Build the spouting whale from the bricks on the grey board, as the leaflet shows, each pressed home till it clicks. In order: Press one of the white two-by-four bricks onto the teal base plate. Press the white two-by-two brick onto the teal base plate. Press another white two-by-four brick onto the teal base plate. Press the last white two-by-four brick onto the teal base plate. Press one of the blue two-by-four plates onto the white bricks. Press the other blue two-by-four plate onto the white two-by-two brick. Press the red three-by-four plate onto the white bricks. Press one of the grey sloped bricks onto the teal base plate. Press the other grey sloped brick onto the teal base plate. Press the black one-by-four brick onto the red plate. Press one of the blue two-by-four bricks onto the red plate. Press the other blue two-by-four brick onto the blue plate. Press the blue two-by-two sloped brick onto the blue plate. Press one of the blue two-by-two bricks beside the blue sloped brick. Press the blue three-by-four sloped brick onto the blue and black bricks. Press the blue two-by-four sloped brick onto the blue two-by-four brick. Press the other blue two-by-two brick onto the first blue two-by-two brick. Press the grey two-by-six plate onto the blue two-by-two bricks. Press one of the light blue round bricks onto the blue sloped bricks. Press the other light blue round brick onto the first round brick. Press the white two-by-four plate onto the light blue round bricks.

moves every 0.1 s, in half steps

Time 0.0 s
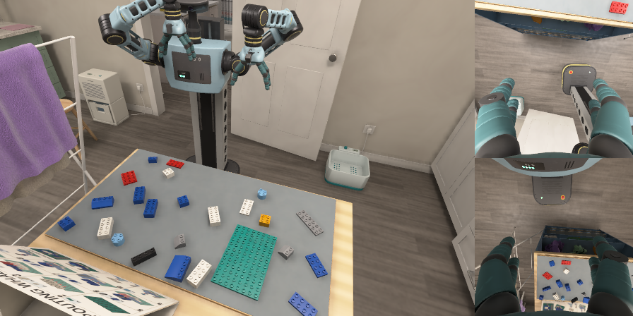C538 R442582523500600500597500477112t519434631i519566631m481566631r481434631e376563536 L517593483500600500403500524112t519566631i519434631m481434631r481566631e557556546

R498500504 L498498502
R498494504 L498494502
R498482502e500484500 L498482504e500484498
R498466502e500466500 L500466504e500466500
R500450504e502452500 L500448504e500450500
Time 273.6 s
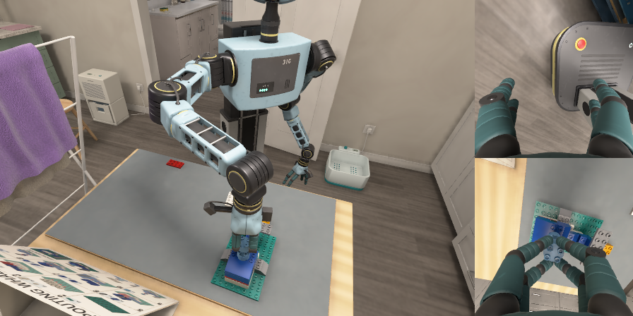C538 R510633339500600500507500600003t520492631i519511630m481508630r481491630e461573397 L592756520484598493411483457112t519566631i519434631m481434631r481566631e567636541

R500512502
hold
R501502504
hold
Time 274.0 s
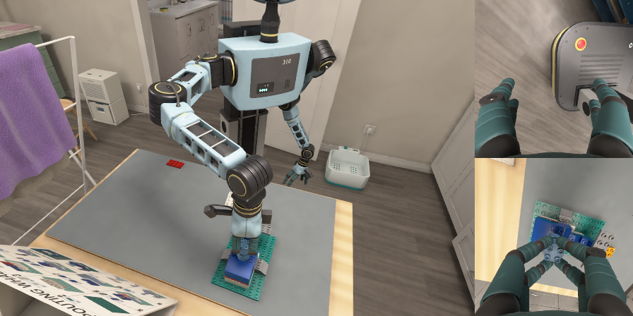C538 R510636339500600500506500600004t520491631i519511630m481508630r481491630e461573397 L592756520484598493411483457112t519566631i519434631m481434631r481566631e567636541

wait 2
R500502502
R500504502
R501506504
R501504504
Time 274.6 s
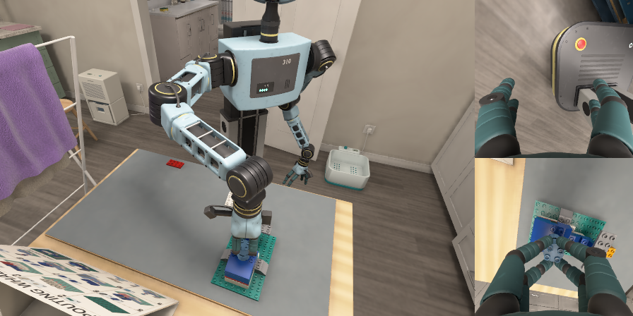C538 R510636339500600500506500600004t520491631i519511630m481508630r481491630e461574397 L593756520484598493411483457112t519566631i519434631m481434631r481566631e567636541

R500504502
R500504502
R500506502
R500508502
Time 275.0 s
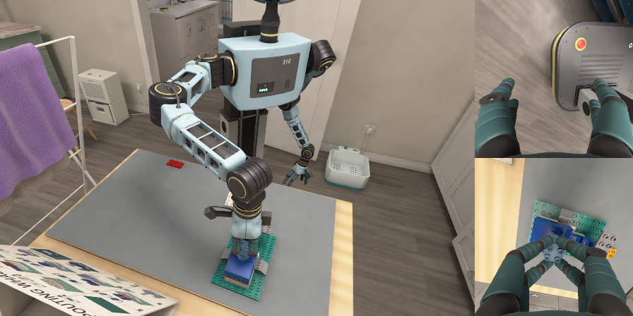C538 R510637339500600500506500600003t520491631i519511630m481508630r481491629e461574397 L592756520484598493411483457112t519566631i519434631m481434631r481566631e567636541

R500512502t499506498i500491497m500492497r500507498
R500518502t499507497i500490496m500491496r500508497
R500520502i500489495m500490495r500509496
R500516502
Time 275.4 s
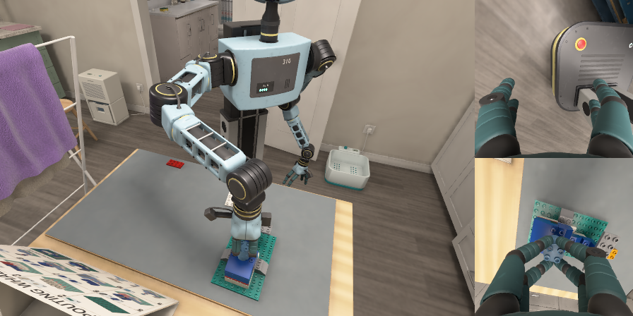C538 R510638339500600499506500600002t520492630i519510630m481507630r481492629e461574397 L593756520484598493411483457112t519566631i519434631m481434631r481566631e567636541

R500516502
Rt498507497i500490496
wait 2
R500508502t499506497i500491497m500492496r500507497
R500504502t499499499i500498499m500500499r500501499
R500502502t499492500i500506501m500508501r500493501
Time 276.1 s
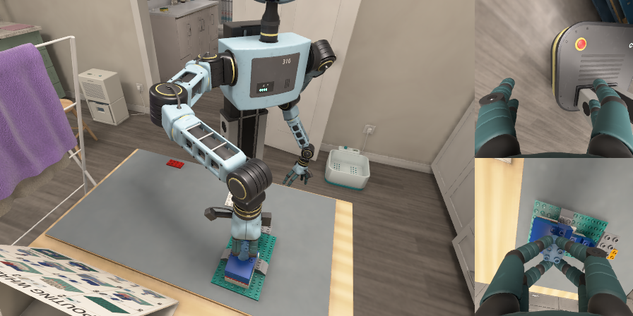C538 R510638339500600500506500600003t520491630i519510629m481508629r481491629e461574397 L593756520484598493411483457112t519566631i519434631m481434631r481566631e567636541

Rt499490501i500508502m500511502r500491502
Rt499490502i500509502m500512502r500490503
R500496502t499494501i500507501r500491502
R500478502t499499500i500503500m500503500r500497500
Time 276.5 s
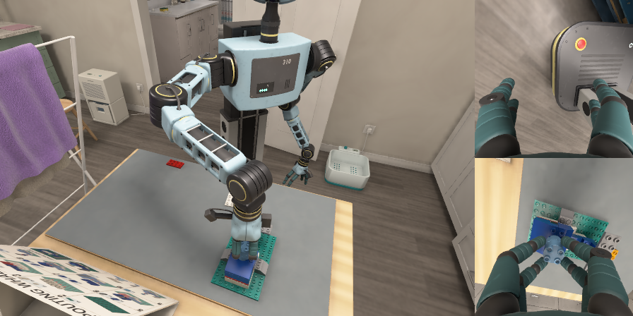C538 R510639339500600500506500600022t519480631i519519631m481519631r481481631e461574397 L593756520484598493411483457112t519566631i519434631m481434631r481566631e567636542

R499458508t499495500i500506500m500506500r500494500
R498446534t500489500i500511500m500512500r500489500
R497444569500504500500m500511500
R494466612500508500500e423482532
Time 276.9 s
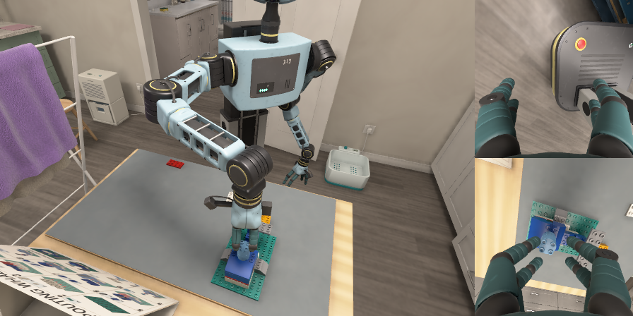C538 R510631344500600499506501600041t519471631i519528631m481528631r481472631e456572399 L593756520484598493411483457112t519566631i519434631m481434631r481566631e567636542

R490492640502512500500e413494542
R490522659502514500500e415506545
R491540663504516499500e427512544
R492546658504516499500
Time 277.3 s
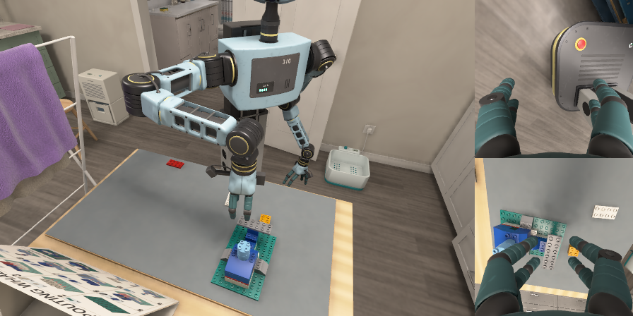C538 R508633368500600498514502599046t519469631i519531631m481531631r481469631e442571406 L592756520484598493411483457112t519566631i519434631m481434631r481566631e567636541

R491548650504516499500
R493550634504512499500
R495554614504510499500
R495556587
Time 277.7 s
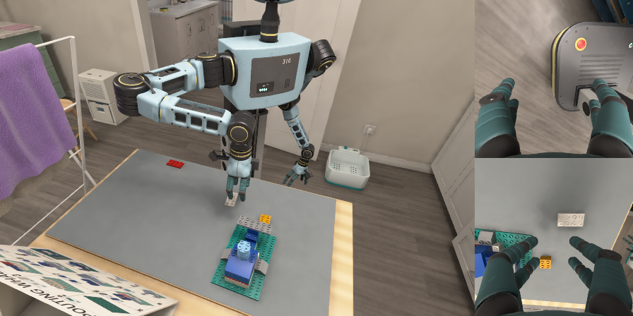C538 R507641392500600499522501598046t519469631i519531631m481531631r481469631e434575412 L592756520484598493411483457112t519566631i519434631m481434631r481566631e567636541

R498554561
R499544536
R500532518
R501518508
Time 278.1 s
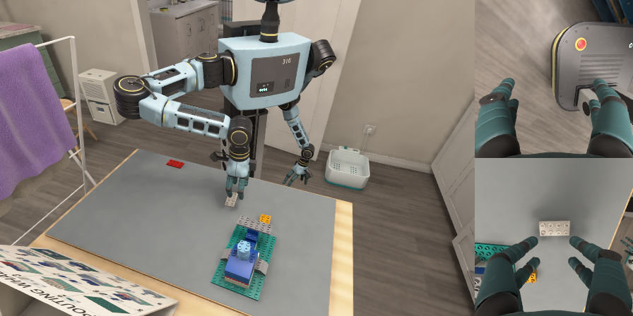C538 R507649399500600500523500597046t519469631i519531631m481531631r481469631e433577412 L593756520484598493411483457112t519566631i519434631m481434631r481566631e567636541

R500510502
hold
hold
hold
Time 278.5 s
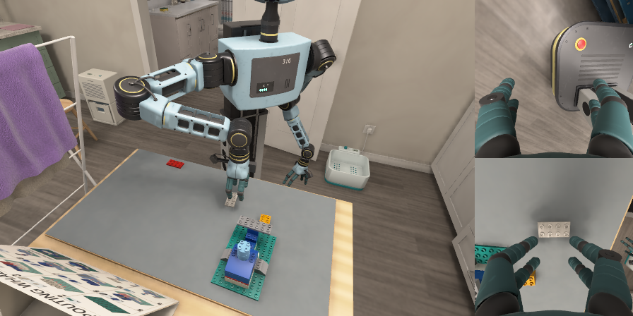C538 R507651400500600500523500597046t519469631i519531631m481531631r481469631e433577412 L592756520484598493411483457112t519566631i519434631m481434631r481566631e567636541

R498506502
R497514504498502500500
R495520505
R497524504
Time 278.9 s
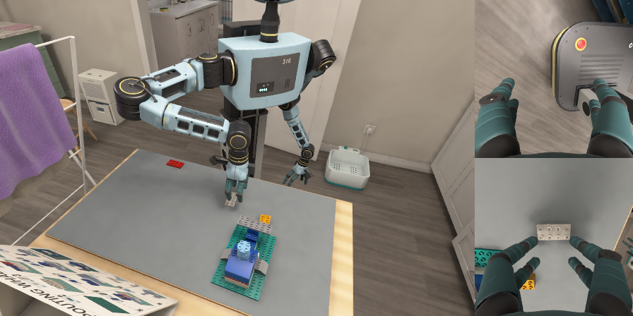C538 R506653400500600500524500597046t519469631i519531631m481531631r481469631e433578413 L592756520484598493411483457112t519566631i519434631m481434631r481566631e567636541

R498528502
R498532502
R500530502
R500524502
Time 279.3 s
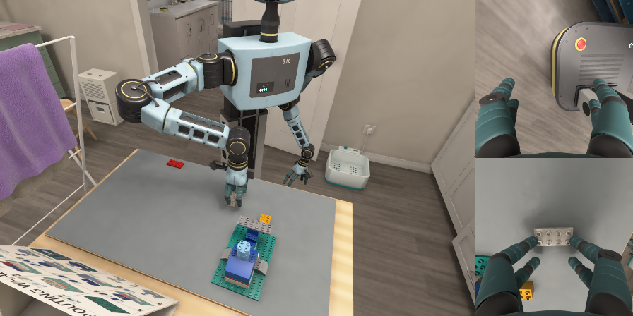C538 R506659400500600500524500597046t519469631i519531631m481531631r481469631e434579412 L592756520484598493411483457112t519566631i519434631m481434631r481566631e567636541

R500514502
Rt500505500i500495500m500494500r500505500
Rm500490500
R500500502t500505500i500495500m500495500r500505500
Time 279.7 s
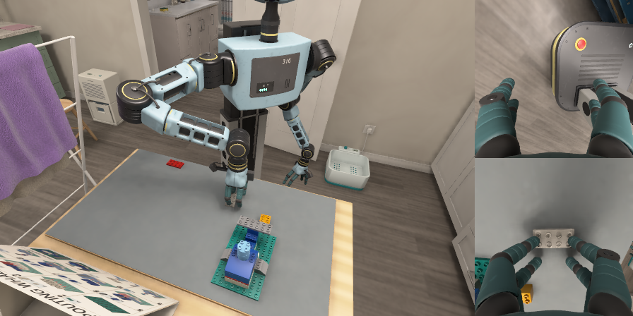C538 R506660400500600500524500597041t519472631i519528631m481527631r481472631e434580412 L592756520484598493411483457112t519566631i519434631m481434631r481566631e567636541

Rt500505500i500495500m500495500r500505500
Rt500505500i500495500m500497500r500505500
Rt500506500i500495500m500497500r500504500
Rt500503499i500496499m500497499r500503499
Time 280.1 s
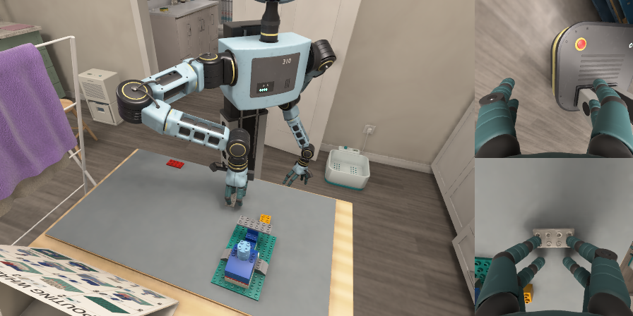C538 R506660400500600499524501597036t519474632i519526632m481522631r481478631e434580412 L593756520484598493411483457112t519566631i519434631m481434631r481566631e567636541

Rt500506498i500491498m500493498r500507498
Rm500493498
Rt500507498
Ri500492498
hold
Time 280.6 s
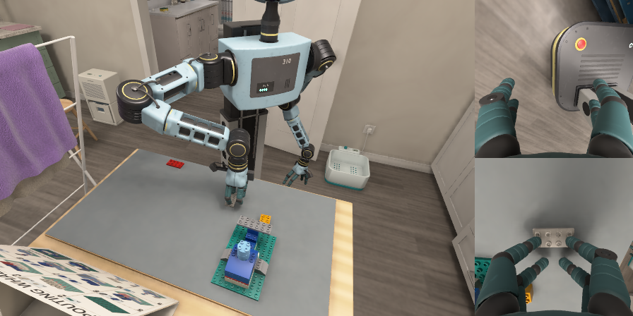C538 R506660400500600500524500597035t519474631i519525631m481515629r481484629e434580412 L593756520484598493411483457112t519566631i519434631m481434631r481566631e567636541

hold
R500498502
R500494502
R500484502t500505499i500493498m500501500r500499500
R500472498t500503500i500495499m500503501r500497501
R501454490
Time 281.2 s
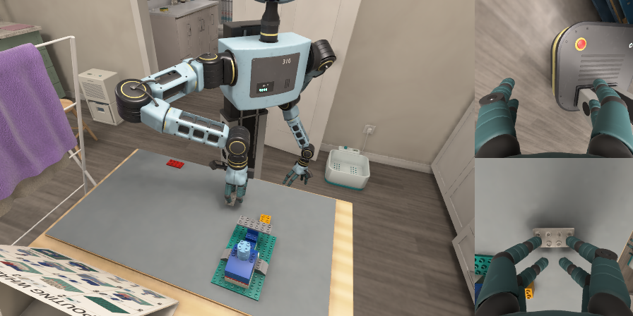C538 R506657400500600500524500597035t519474631i519525631m481516630r481483630e434580412 L592756520484598493411483457112t519566631i519434631m481434631r481566631e567636541

R503436477e498478500
R507418459500502502500r500499500
R509408442
R510412436t500504499i500494499
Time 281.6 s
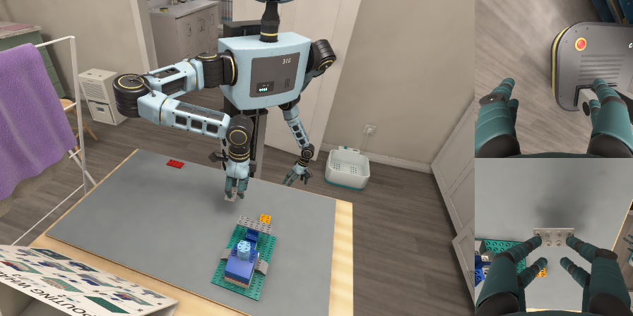C538 R506645394500600500525500597035t519475631i519525631m481518630r481481630e434576412 L592756520484598493411483457112t519566631i519434631m481434631r481566631e568636541

R512424434500504500500i500493498m500499499r500501499
R513442426t500505498i500492498m500498499r500502499
R515454413500506500500t500506498i500491498m500497499r500503499
R517460395500506500500t500505499i500493498m500499500r500501500
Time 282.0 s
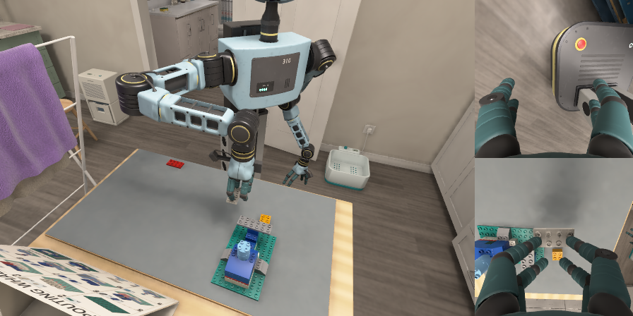C538 R509633379500600500528500596035t519475631i519526631m481516629r481483629e438573409 L592756520484598493411483457112t519566631i519434631m481434631r481566631e568636541

R519460381498508500500t500504499i500494498m500501500r500499500e554480465
R518460373498508500500t500505499i500493498m500501500r500499500e566480461
R519458368496508501500i500492498m500499500r500501500e574478462
R518460375496508501500t500506499i500491498
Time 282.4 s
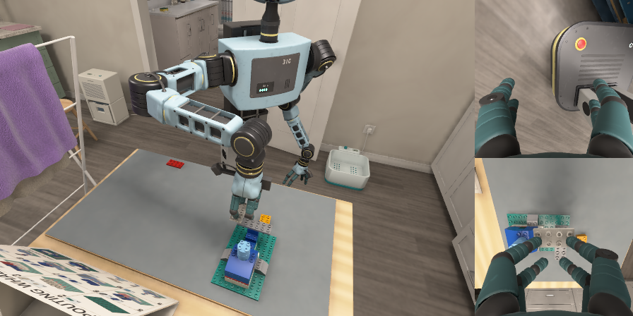C538 R511627359500600501531499595035t519475631i519526631m481516629r481483629e449569402 L592756520484598493411483457112t519566631i519434631m481434631r481566631e567636541

R515468385496508501500
R514482405
R511498426
R506520451496502501500
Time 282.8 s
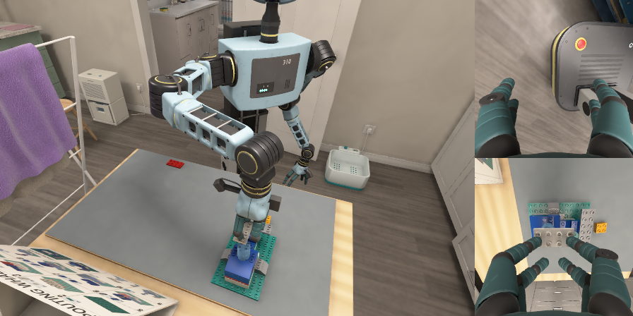C538 R514624340500600501535499594035t519475631i519526631m481515629r481484629e462568397 L593756520484598493411483457112t519566631i519434631m481434631r481566631e567636542

R502536471
R500538488
R500530498
R500518502t500505499i500492498m500501500r500499500
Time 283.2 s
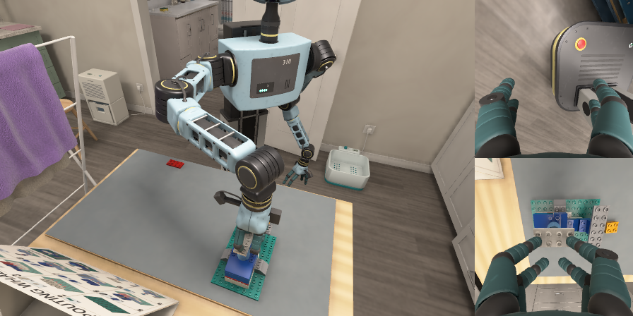C538 R514629337500600500535500594035t519475631i519526631m481515629r481484629e465571396 L592756520484598493411483457112t519566631i519434631m481434631r481566631e567636542

Rt500503499i500495499m500503501r500497501
R500504502
hold
hold
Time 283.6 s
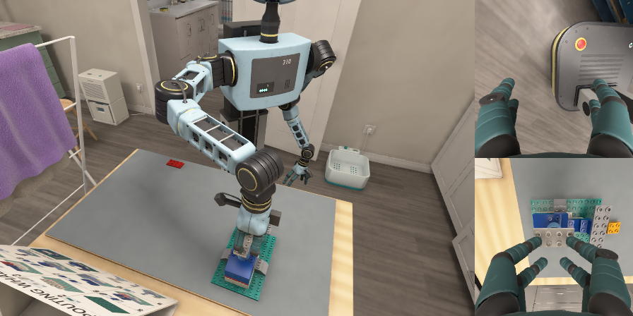C538 R514631337500600499535501594035t519475631i519526631m481517630r481482630e465571396 L593756520484598493411483457112t519566631i519434631m481434631r481566631e567636542

hold
R500500502
R500502502500498500500
hold
R500502502
R500502502
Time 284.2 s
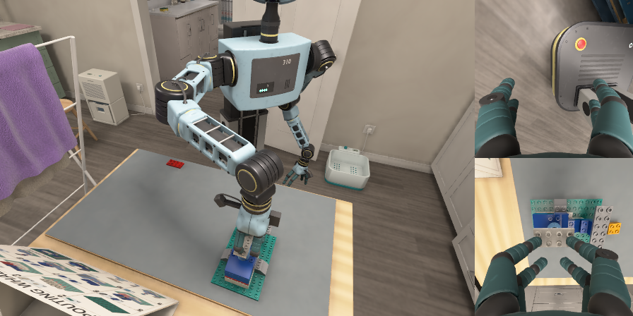C538 R514631337500600500534500594035t519475631i519526631m481517630r481482630e465572396 L593756520484598493411483457112t519566631i519434631m481434631r481566631e567636542

R500504502
R500506502
R500508502
R500514502
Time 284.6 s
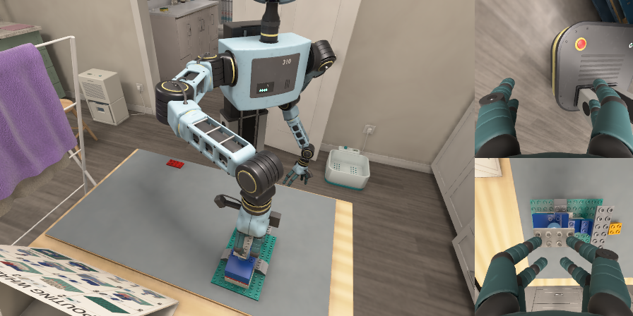C538 R514632337500600500534500594035t519475631i519526631m481517630r481482630e465572396 L592756520484598493411483457112t519566631i519434631m481434631r481566631e567636542

R500520502
R500522502t500504500i500494499
R500520500t500505499i500493498m500499499r500501499
R500518500i500493499m500498499r500502499
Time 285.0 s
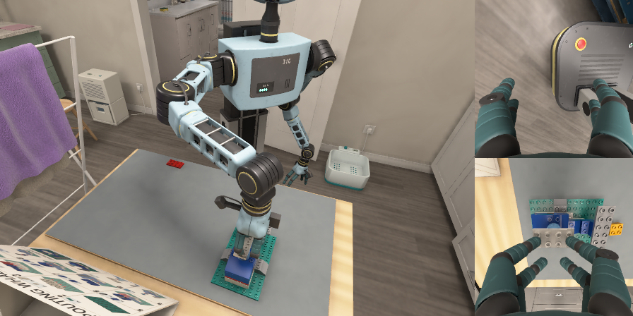C538 R514633338500600499534501594035t519474631i519525630m481517630r481482630e466572396 L593756520484598492411482457112t519566631i519434631m481434631r481566631e567636541

Rt500507499i500492499m500497499r500503499
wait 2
R500510500t500505499i500493499m500501500r500499500
R500502500t500501500i500499500m500508501r500493501
Rt500496500i500505501m500515502r500486502
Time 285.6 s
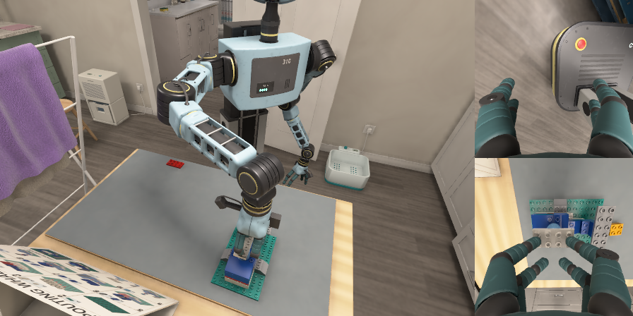C538 R514633338499600500534501594035t519474631i519525630m481517629r481483629e466572396 L593756520484598493411483457112t519566631i519434631m481434631r481566631e567636542

Rt500494501i500507501m500515502r500485502
Rt500493501i500508501m500511501
R500498502t500495500i500508501
R501484504t500498500i500508501r500498500
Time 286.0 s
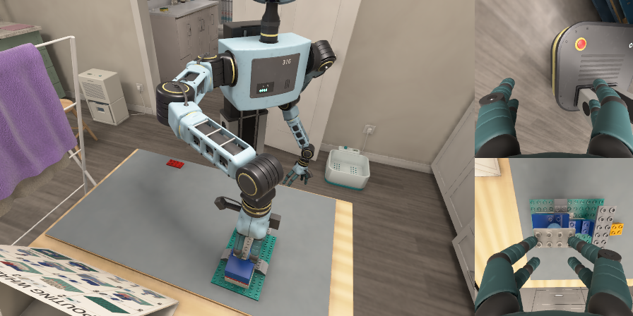C538 R514633337500600500534500594046t519467631i519529630m481531631r481469631e466572396 L593756520484598493411483457112t519566631i519434631m481434631r481566631e567636542

R501462506t500495500i500512501m500506500r500494500
R504430516t500485500i500518500m500517500r500484500
R508404527i500513500
R511394535m500511500
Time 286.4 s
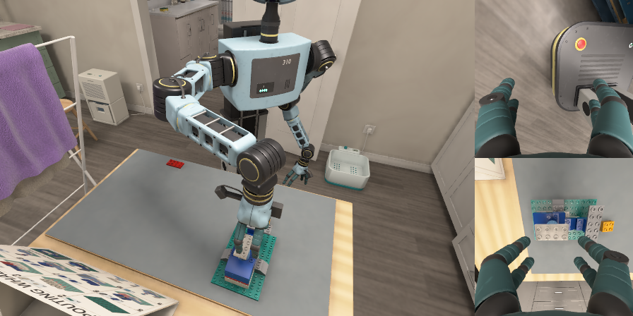C538 R515626338500600499534501594070t519458631i519544632m481541631r481459632e464569397 L592756520484598493411483457112t519566631i519434631m481434631r481566631e567636542

R511400539
R511416537
R508434531
R505460524e499478504
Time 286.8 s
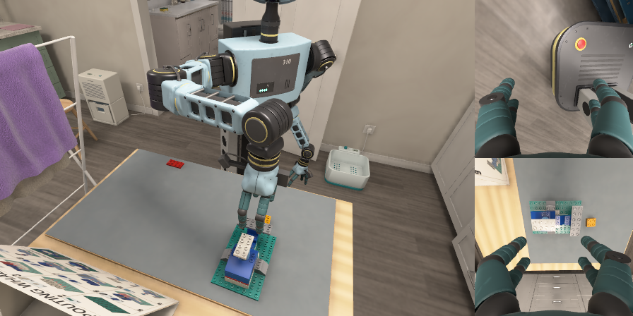C538 R517609344500600499534501594080t519452631i519548631m481548631r481453631e462563398 L593756520484598493411483457112t519566631i519434631m481434631r481566631e567636542

R504482518
R504496512
hold
hold
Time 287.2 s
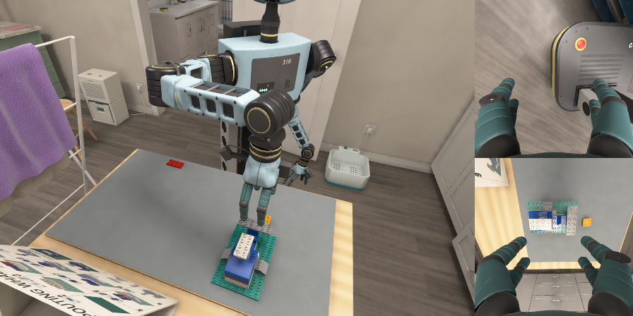C538 R517606347500600499534501594080t519452631i519548631m481548631r481453631e461561398 L593756520484598493411483457112t519566631i519434631m481434631r481566631e567636542

hold
hold
hold
hold
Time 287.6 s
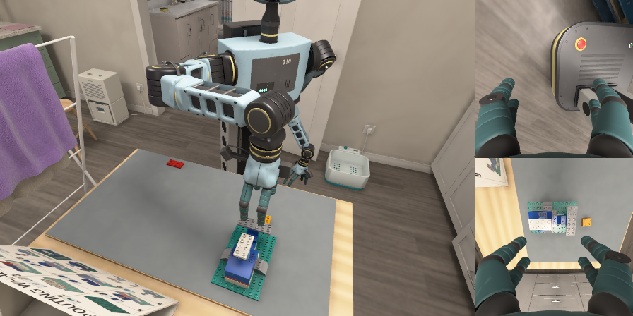C538 R517606347500600500534500594080t519452631i519548631m481548631r481453631e462562398 L593756520484598493411483457112t519566631i519434631m481434631r481566631e567636542

hold
hold
hold
hold
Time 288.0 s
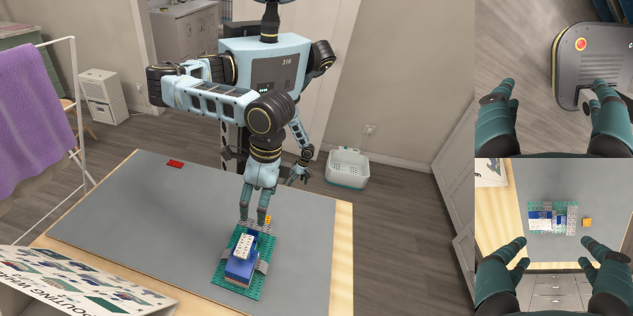C538 R517606347500600500534500594080t519452631i519548631m481548631r481453631e462562398 L593756520484598493411483457112t519566631i519434631m481434631r481566631e567636542

done
